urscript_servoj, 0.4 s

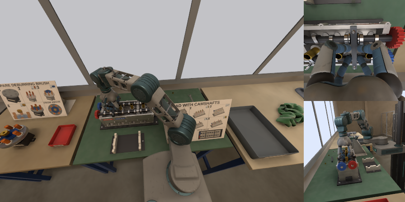R joints 4 -60 40 64 -1 76 12, 499 385 164, -1 0 -100, 72 69 0, 31, tips 0 -26 155, 24 0 155, 0 24 155, -24 0 155. Torso joints 574. Base. Head -6 49. Camera 18 155 743, 66 -7 -75, -10 -99 0
servoj([0.0781, -1.0406, 0.7049, 1.1187, -0.0179, 1.3214, 0.2153])
rq_move(206)
set_thumb([0.000, -0.026, 0.155])
set_index([0.024, 0.000, 0.155])
set_middle([0.000, 0.024, 0.155])
set_ring([-0.024, 0.000, 0.155])
set_torso([0.574])
set_base([0.000, 0.000, 0.0000])
set_head([-0.1015, 0.8500])

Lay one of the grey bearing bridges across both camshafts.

servoj([0.0746, -1.0366, 0.7011, 1.1148, -0.0182, 1.3292, 0.2152])
rq_move(204)
set_thumb([0.000, -0.025, 0.155])
set_middle([0.000, 0.025, 0.155])
set_ring([-0.026, 0.000, 0.155])
set_base([0.000, 0.000, -0.0002])
set_head([-0.1042, 0.8500])
